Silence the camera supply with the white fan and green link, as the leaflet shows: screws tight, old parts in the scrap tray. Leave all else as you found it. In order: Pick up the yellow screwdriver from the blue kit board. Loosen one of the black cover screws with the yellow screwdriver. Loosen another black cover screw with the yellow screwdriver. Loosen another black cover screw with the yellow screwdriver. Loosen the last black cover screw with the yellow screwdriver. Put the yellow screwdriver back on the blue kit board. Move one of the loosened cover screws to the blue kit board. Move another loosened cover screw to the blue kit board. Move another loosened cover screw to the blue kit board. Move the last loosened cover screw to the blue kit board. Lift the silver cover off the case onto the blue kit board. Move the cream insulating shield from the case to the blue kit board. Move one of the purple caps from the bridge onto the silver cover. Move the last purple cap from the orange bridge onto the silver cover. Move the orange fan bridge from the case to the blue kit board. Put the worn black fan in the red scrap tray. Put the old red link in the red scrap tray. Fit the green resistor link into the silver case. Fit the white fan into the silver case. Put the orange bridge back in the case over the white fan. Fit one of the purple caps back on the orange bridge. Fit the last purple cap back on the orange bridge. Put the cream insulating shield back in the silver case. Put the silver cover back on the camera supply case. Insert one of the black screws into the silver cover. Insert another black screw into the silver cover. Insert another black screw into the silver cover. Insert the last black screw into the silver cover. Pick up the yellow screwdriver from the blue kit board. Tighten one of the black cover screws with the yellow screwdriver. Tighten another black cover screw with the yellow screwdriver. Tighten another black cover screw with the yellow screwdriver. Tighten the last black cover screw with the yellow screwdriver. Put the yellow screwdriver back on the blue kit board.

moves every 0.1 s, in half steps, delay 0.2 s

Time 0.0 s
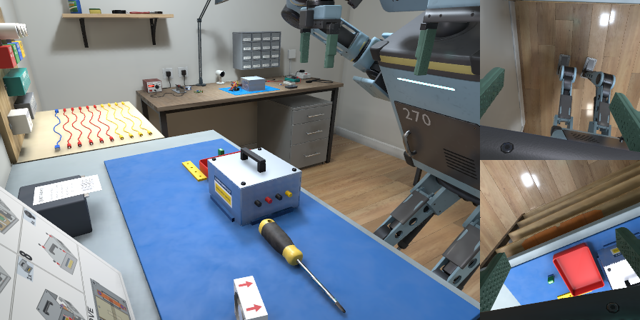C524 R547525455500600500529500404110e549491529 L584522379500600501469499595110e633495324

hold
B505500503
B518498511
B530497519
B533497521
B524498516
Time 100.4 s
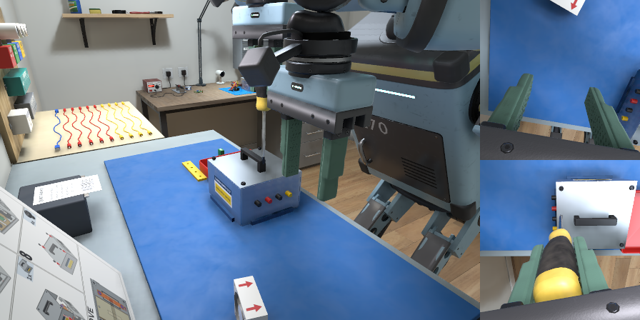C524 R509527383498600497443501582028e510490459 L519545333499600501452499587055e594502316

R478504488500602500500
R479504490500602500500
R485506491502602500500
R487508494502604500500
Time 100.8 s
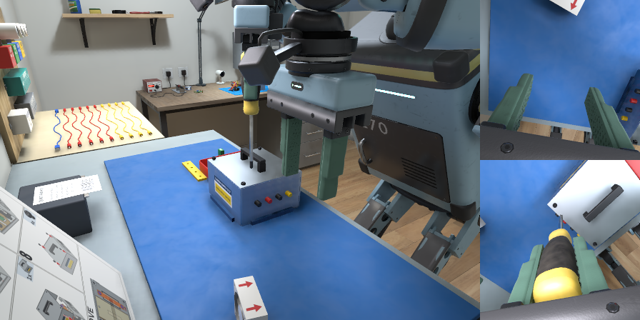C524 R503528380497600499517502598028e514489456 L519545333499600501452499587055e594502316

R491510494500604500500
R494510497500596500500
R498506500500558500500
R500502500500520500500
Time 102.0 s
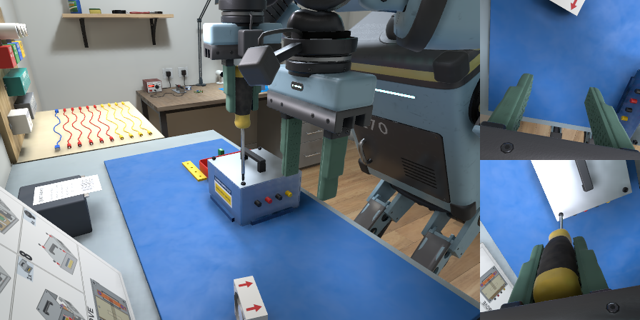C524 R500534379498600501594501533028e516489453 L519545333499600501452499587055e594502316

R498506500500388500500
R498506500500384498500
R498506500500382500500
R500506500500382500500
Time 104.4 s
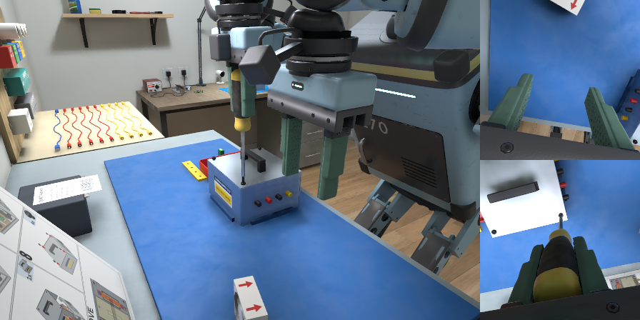C524 R500535379502600501556500417028e507505451 L519545333499600501452499587055e594501316

hold
hold
R498498500e506488503
R498492500500508500500e506482501
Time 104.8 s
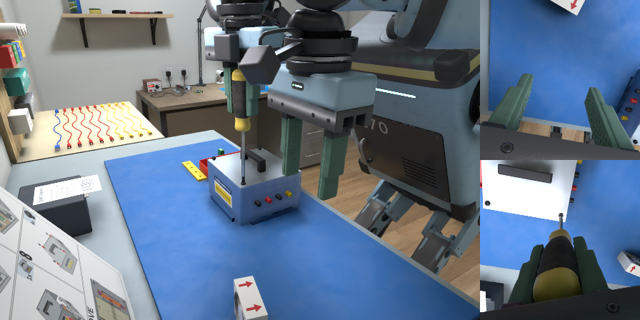C524 R500535379501600502578500438028e508506450 L519545333499600501452499587055e594501316

R500490500500550500500e506482503
R502494500500594500500e502488502
R500498500502610500500
R500500500500612500500
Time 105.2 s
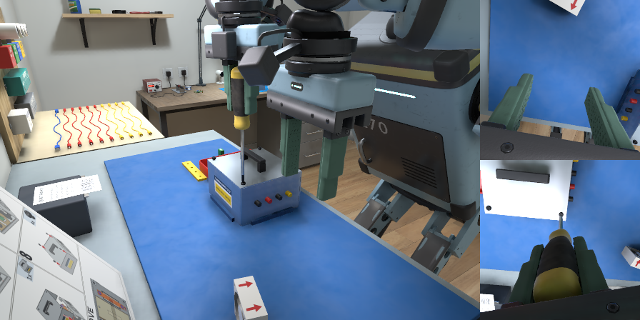C524 R500534379502600501567500426028e509503450 L519545333499600501452499587055e594501316

R500500498500612500500
R500498500500612500500
R500498500500610500500
R500500500500610500500
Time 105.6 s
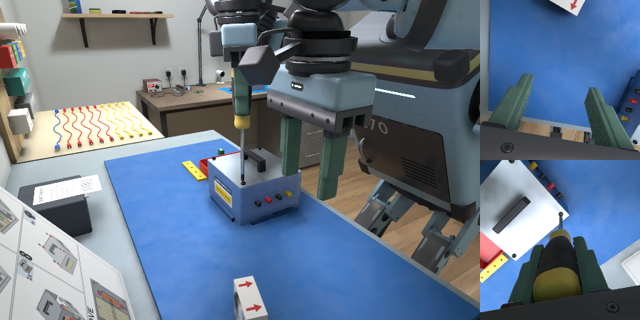C524 R500534379502600500489500401028e508502452 L519545333499600501452499587055e594501316

R500500500500614500500e503482509
R500498498500616500500
R500498500500616500500
R500500500500618500500
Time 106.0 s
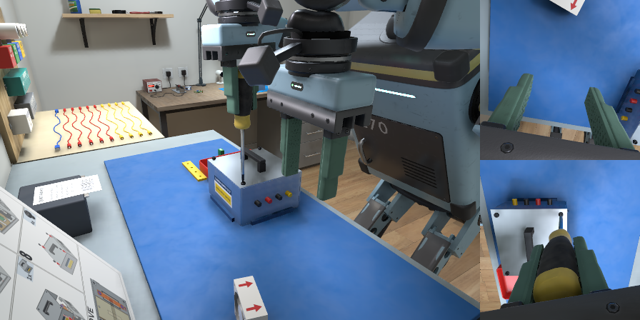C524 R500534379501600497418500443028e508499454 L519545333499600501452499587055e594501316

R498500500500618500500
R498500500500616500500
R500500500500616498500e512480500
R500500500500618498500
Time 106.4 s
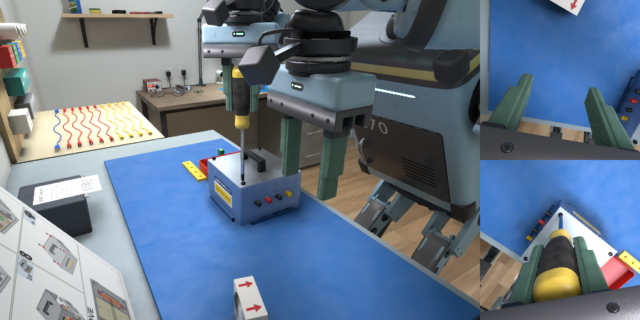C524 R500533378499600496404500529028e509496455 L519545333499600501452499587055e594501316

R500498502502618500500
R500500500502618500500
R500500500500618500500
R500500502500616500500
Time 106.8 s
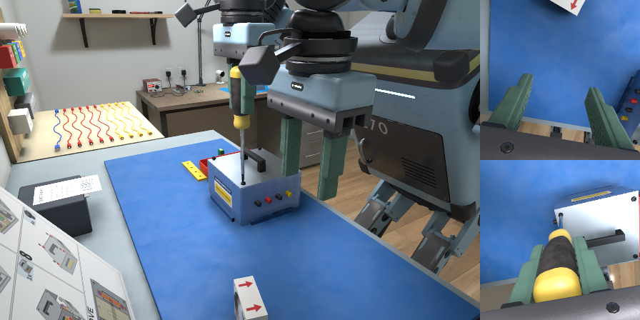C524 R500533379498600498462501593028e512492455 L519545333499600501452499587055e594502316

R500498502502616500500
R502500500502616500500e520482491
R502500500500582500500
R500500500500534500500
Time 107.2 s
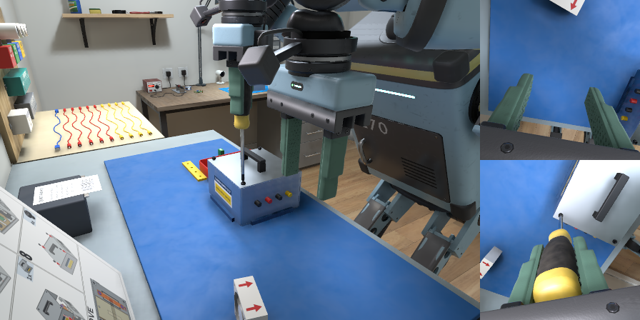C524 R500533379497600500549501587028e515489453 L519545333499600501452499587055e594502316

hold
hold
R500508500
R500516498500492500500
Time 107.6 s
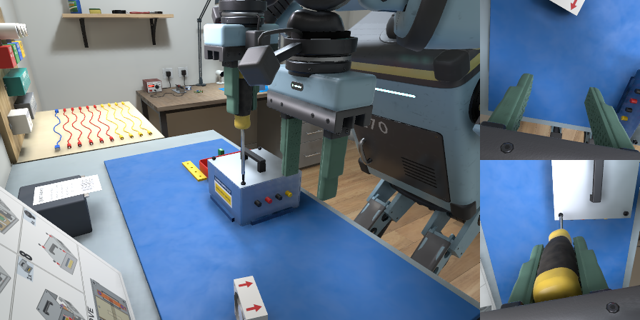C524 R500534379498600501577501564028e517488453 L519545333499600501452499587055e594501316

R500514500500452500500
R500512500500406500500
R498512500500386498500
R498512498500382498500
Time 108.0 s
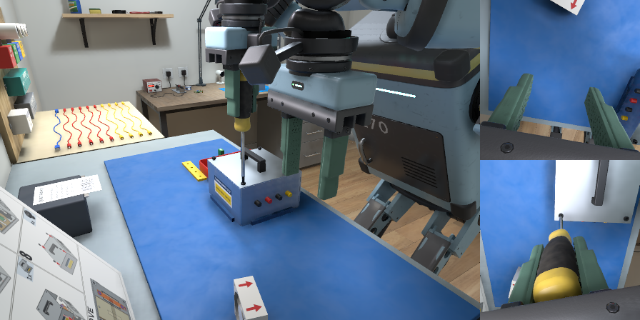C524 R500535379497600501566502575028e516488453 L519545333499600501452499587055e594501316

R500512498500380500500
R500512498500380500500
R498512500500380498500e485518504
R498510500500380498500
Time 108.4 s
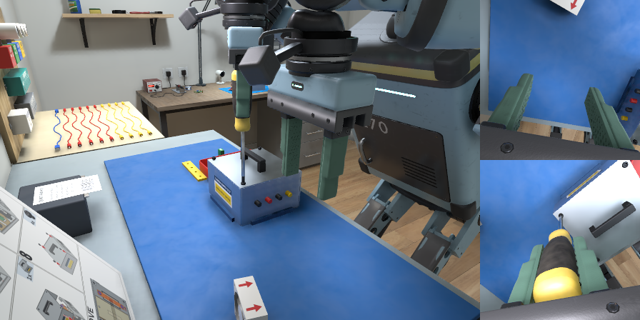C524 R500535379496600498485501599028e512492454 L519545333499600501452499587055e594501316

R500510500500382498500
R500510500500382500500
R500510500500380500500
R498510500500380498500
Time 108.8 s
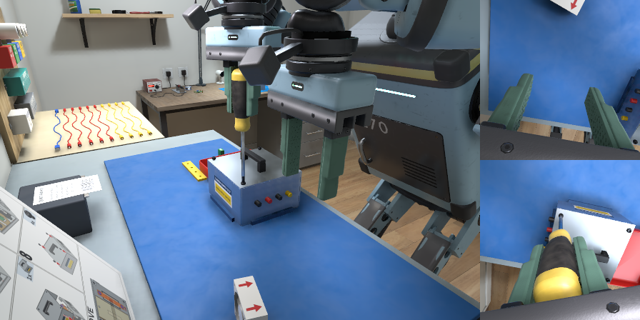C524 R500535378499600497413500550028e510495455 L519545333499600501452499587055e594501316

R498510500500382498500
R500510500500382500500
R500512500500384500500
R500512500500386500500e499510494
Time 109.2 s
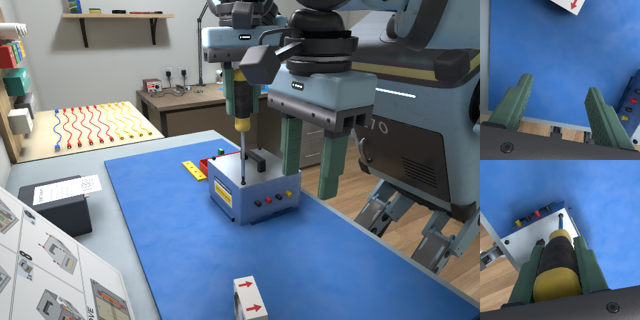C524 R500535378501600497407500464028e508500454 L519545333499600501452499587055e594501316

R498512500500386500500
R498512500500386500500
R498512500500384500500
R498512500500382500500
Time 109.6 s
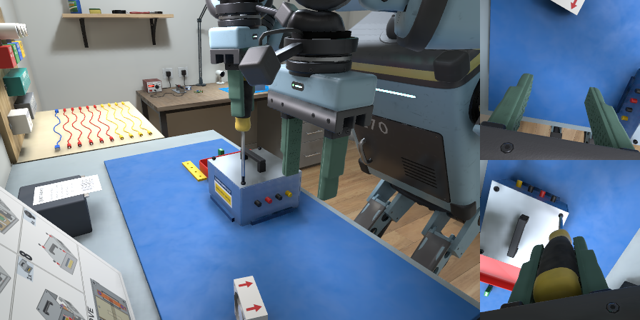C524 R501535379502600499467499406028e508501452 L519545333499600501452499587055e594501316

R498512500500382500500
R498510500500384500500
R498502500500422500500
R498494500e506486501
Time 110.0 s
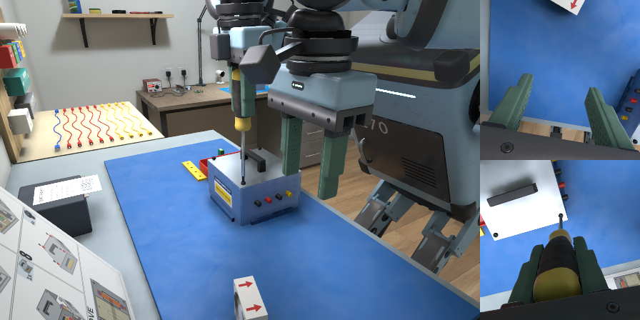C524 R501535379502600501552500415028e508504451 L519545333499600501452499587055e594501316

R498490500500532500500
R500492500500586502500
R500498500500612500500
R500500500500616500500
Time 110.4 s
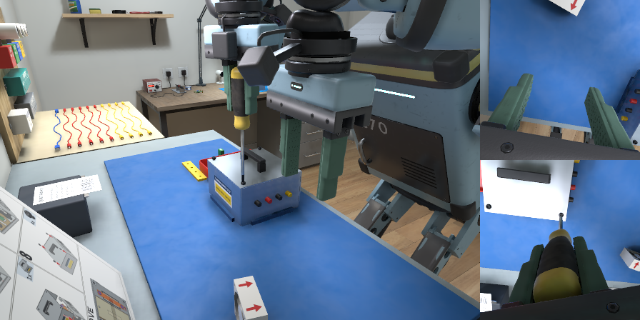C524 R500534379502600502570500428028e509502450 L519545333499600501452499587055e594501316

R500498498500616500500
R500498498500616500500
R500500500500618498500e503482509
R500500500500618498500
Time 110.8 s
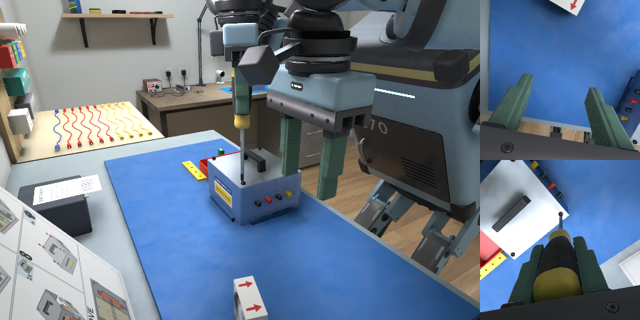C524 R500533379502600499491500400028e509501452 L519545333499600501452499587055e594501316

R500498500500616500500
R500500500502616500500
R500500500502618500500
R500500498500618500500
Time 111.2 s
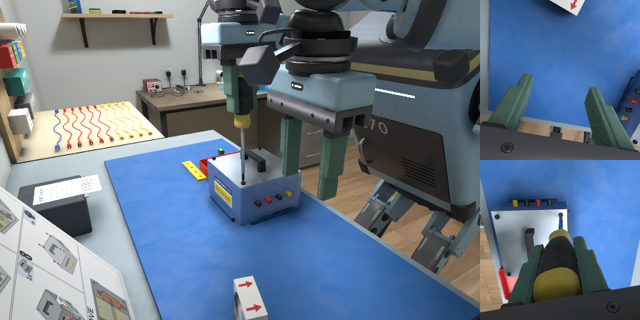C524 R500533378502600497417500445028e509497454 L519545333499600501452499587055e594501316

R500500500500616500500
R498500500500616500500
R500498500500618500500e514476500
R500500500502618500500
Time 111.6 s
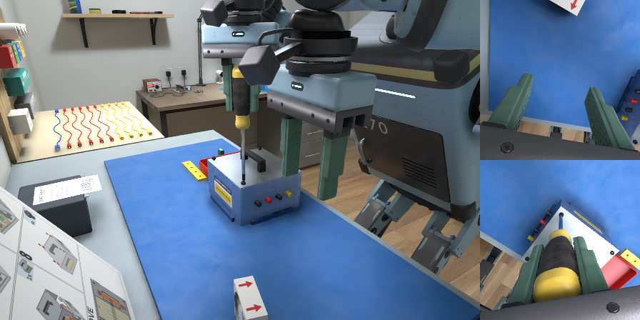C524 R500533378500600497405501530028e511494455 L519545333499600501452499587055e594501316

R500498502502618500500
R500500502500616500500
R500500500500616500500
R500500500502618500500
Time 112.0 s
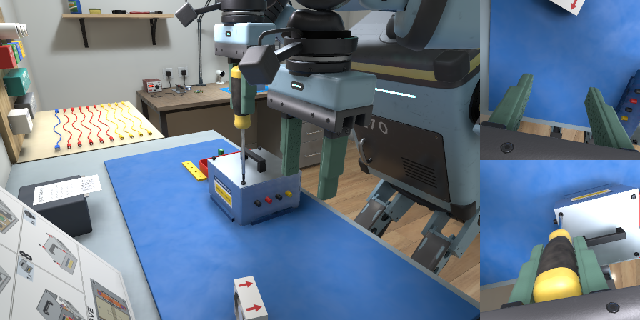C524 R500533379498600498465501594028e514490454 L519545333499600501452499587055e594501316

R500500500502618500500e522482491
R500500502500614500500
R500498500500576500500
R500500500500530500500
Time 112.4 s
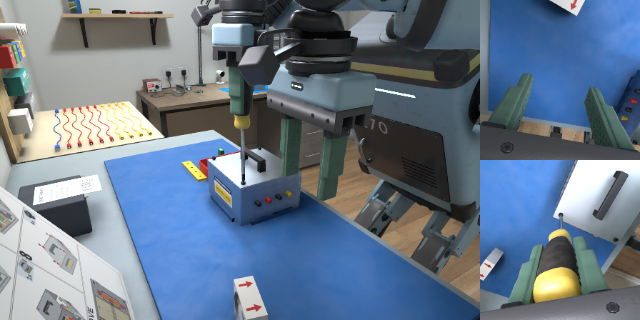C524 R500533379497600501551501586028e517487453 L519545333499600501452499587055e594501316

hold
hold
R500508502
R500518500500492500500
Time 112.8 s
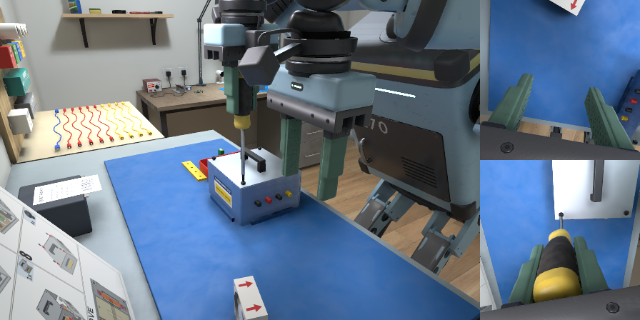C524 R500533379498600501577501564028e519486452 L519545333499600501452499587055e594501316

R500514500500450500500
R500512498500406500500
R498512498500386500500
R498512498500382498500
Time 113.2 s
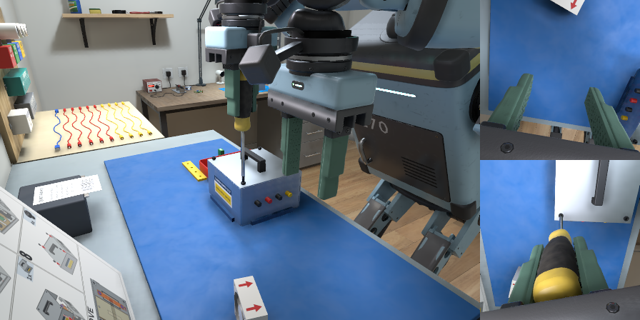C524 R500534379497600500566502575028e517486453 L519545333499600501452499587055e594501316

R498512498500380498500
R500510498500380500500
R500510500500382500500e485516506
R500510500500382500500e485518504
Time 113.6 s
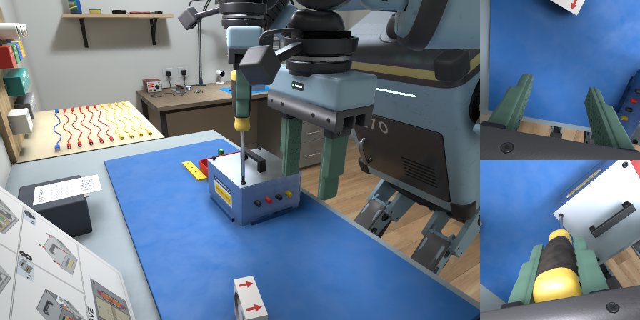C524 R500534379497600498485501599028e514490454 L519545333499600501452499587055e594501316

R500510500500380500500e486520502
R500510500500380500500e486522500
R500510500500380498500e488522496
R498510500502382498500
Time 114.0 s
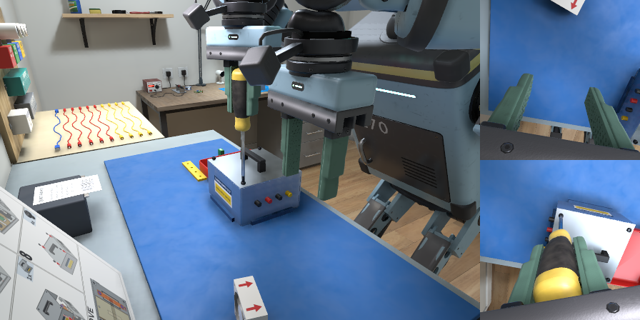C524 R500534378498600496413500550028e511493455 L519545333499600501452499587055e594501316

R500510500502382500500
R500510500500380500500
R500510502500380500500
R498510500500380500500
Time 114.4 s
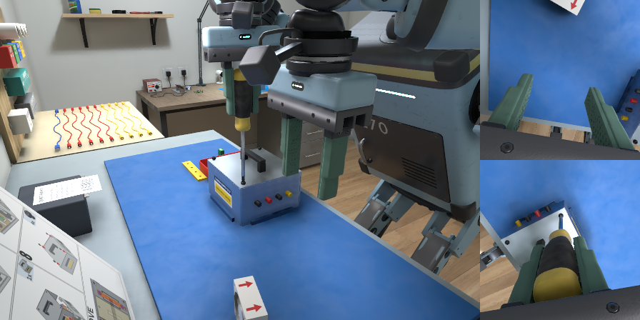C524 R500534378501600497407500464028e509497454 L519545333499600501452499587055e594501316

R498510500502382500500
R498510500502382500500
R498510502500380500500
R498512502500380500500e498508498
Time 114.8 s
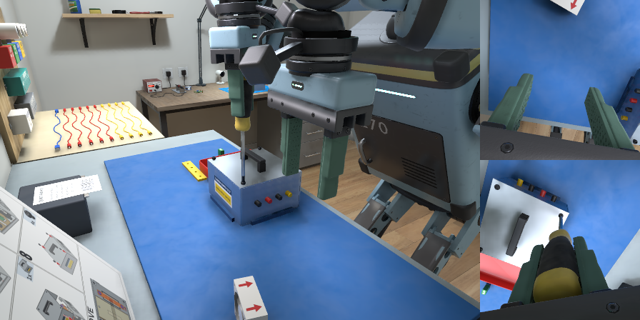C524 R501534379502600499470500405028e508501452 L519545333499600501452499587055e594501316

R498512500500382500500
R498510500500390500500
R498500500500430500500
R498492500502482500500
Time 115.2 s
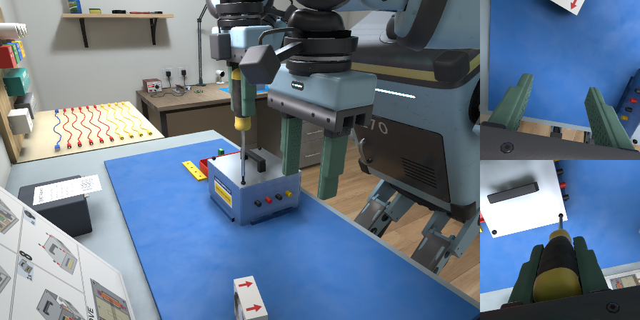C524 R500534379502600501555500417028e509502451 L519545333499600501452499587055e594501316

R500490498502544500500e512478500
R502494498500594502500e509470508
R500498500500614502500
R500500500500616500500
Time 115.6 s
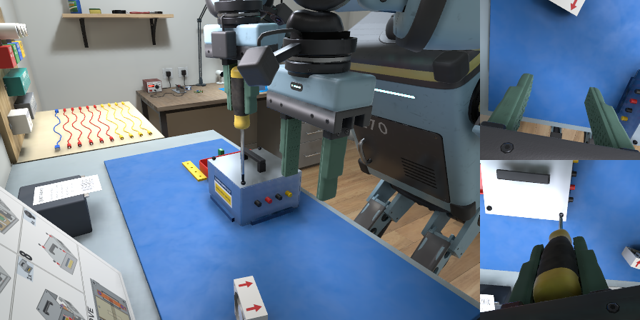C524 R500533379502600502567500426028e510501450 L519545333499600501452499587055e594501316

R500498500500616500500
R500498500500616500500
R500500500500616500500
R500500498500616500500e505484509
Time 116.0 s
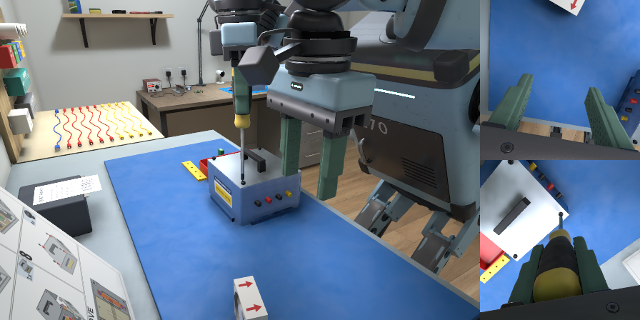C524 R500533379502600500486500401028e510498452 L519545333499600501452499587055e594501316

R498500500500612500500
R500500500500606500500
R500500500500606500500
R498498500500612500500
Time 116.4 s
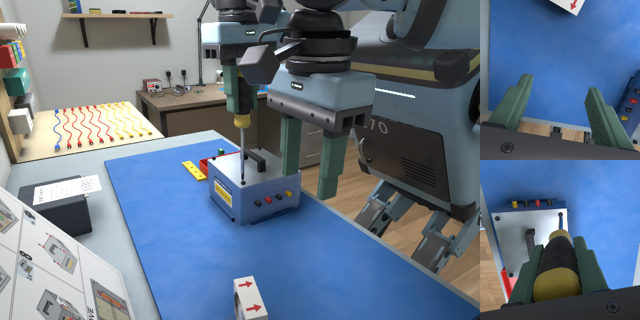C524 R500533378501600498415500447028e511495454 L519545333499600501452499587055e594501316

R500498500500616500500
R500500500500618500500
R500502500500618500500
R500500500502616500500
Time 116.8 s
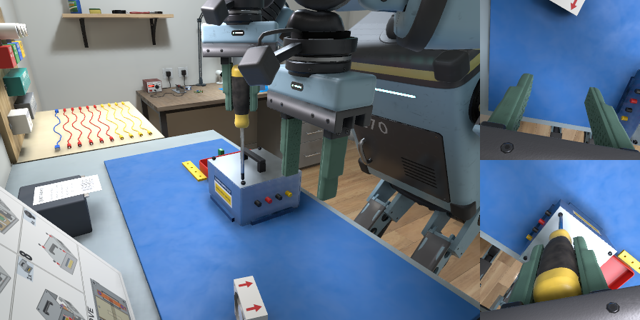C524 R500533378499600497404500528028e512492455 L519545333499600501452499587055e594501316

R500498500502616500500e521480493
R500498500500618500500
R500500500500618500500
R500500502500616500500
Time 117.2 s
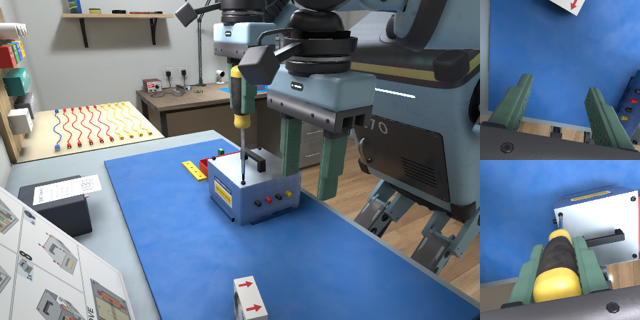C524 R500533378497600498462501593028e515488454 L519545333499600501452499587055e594501316

R500500502500616500500
R500500500502616500500e524486490
R500500500502582500500
R502498500500534500500
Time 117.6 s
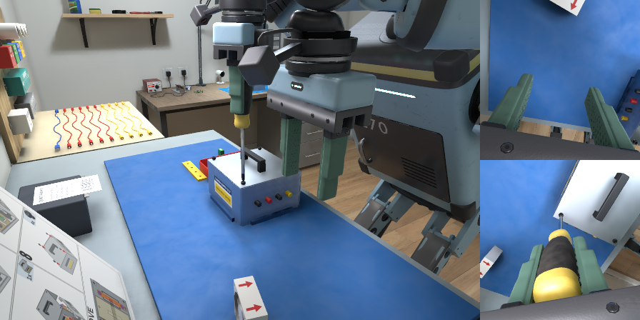C524 R500533379497600500548502587028e519485453 L519545333499600501452499587055e594501316

hold
R500500500500500500500
hold
R500508500
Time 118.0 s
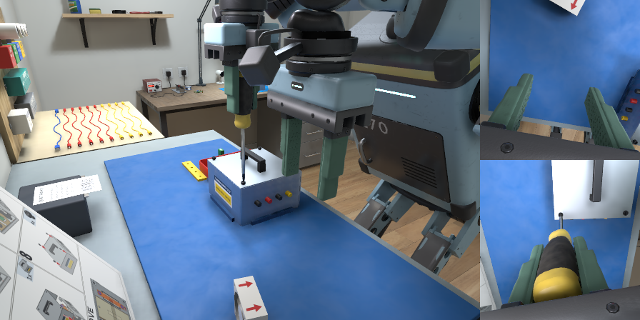C524 R500533379498600501577501564028e521483452 L519545333499600501452499587055e594501316

R498516500
R498514500500464500500e479518507
R498512498500416500500
R498512500500390498500
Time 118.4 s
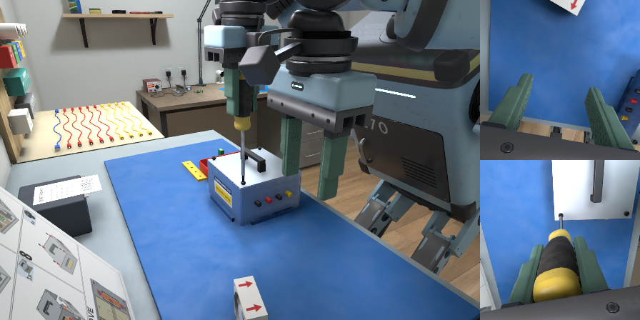C524 R500534379498600501577501564028e521484452 L519545333499600501452499587055e594501316

R498512500500382498500
R500510498500380500500
R500510498500382500500
R498510500500382498500
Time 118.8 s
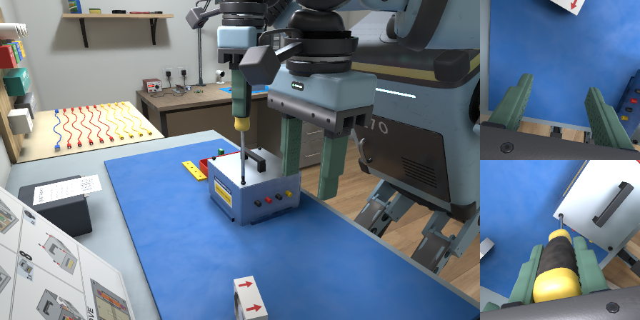C524 R500534379497600499514501599028e516488454 L519545333499600501452499587055e594501316

R498510500500380498500e485518506
R500510500500380500500
R500510500500382500500
R498510500500386500500
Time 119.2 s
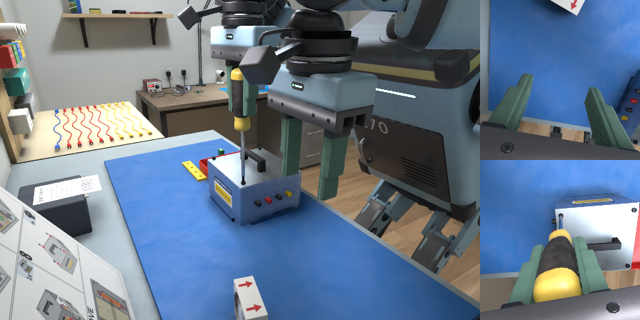C524 R500534378498600497431501573028e512492455 L519545333499600501452499587055e594501316

R498510500500392498500e492514499
R498510500500392500500e494510497
R500510500500386500500e495514495
R500510500500382500500
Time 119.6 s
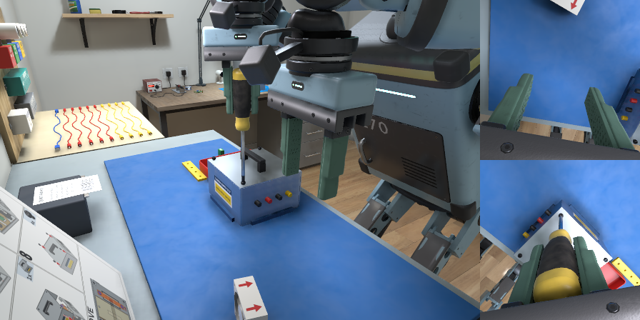C524 R500534378501600496400501496028e510495455 L519545333499600501452499587055e594501316

R500510500500382500500
R500510500500382500500
R498510500500380500500
R498510500500380500500
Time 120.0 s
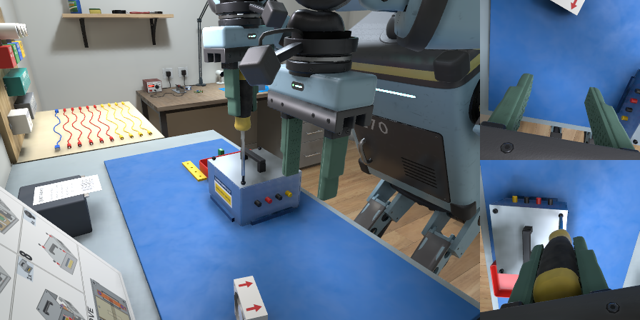C524 R500534378502600498438500421028e509498454 L519545333499600501452499587055e594501316

R498510500500382500500
R498510500500382500500
R498510500500380500500
R498506500500404500500e500504498
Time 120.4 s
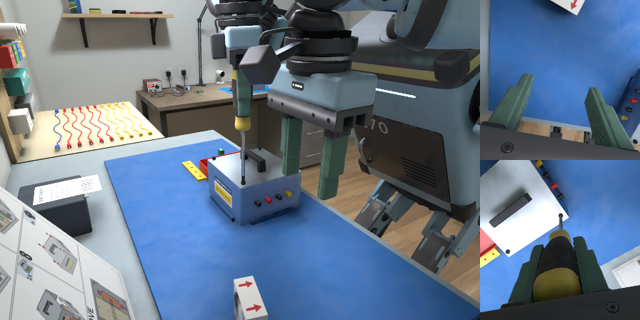C524 R500534379502600500523500403028e509501451 L519545333499600501452499587055e594501316

R498496500500450500500
R498490500500506500500
R500490500500560502500
R502496500500596502500
